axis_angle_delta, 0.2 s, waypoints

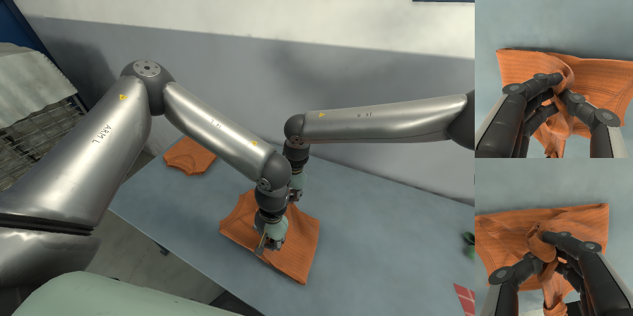R 516 -103 141, -4 -11 -99, -34 -93 12, 3, tips 0 -14 144, 23 -5 143, 0 7 148, -23 1 145. L 344 -45 138, -5 -13 -99, 33 93 -13, 4, tips 0 15 144, 23 2 144, 0 -6 148, -23 3 144. Base. Head 12 45. Camera 136 16 693, 69 15 -71, 21 -98 0

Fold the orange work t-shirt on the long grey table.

right position: 0.5 1.8 -1.5; rotation: -0.99 -0.10 0.01 0.5; gripper: 0.0; thumb: 0.0 2.7 -1.5; index: 0.0 -0.8 -0.4; middle: 0.0 -1.9 -0.9; ring: 0.0 -1.2 -0.6
left position: 0.5 1.8 -1.6; rotation: -0.95 0.30 0.00 1.1; gripper: 0.0; thumb: 0.0 -2.7 -1.5; index: 0.0 0.8 -0.4; middle: 0.0 1.9 -0.9; ring: 0.0 1.1 -0.6
base: 0.0 0.0 0.0
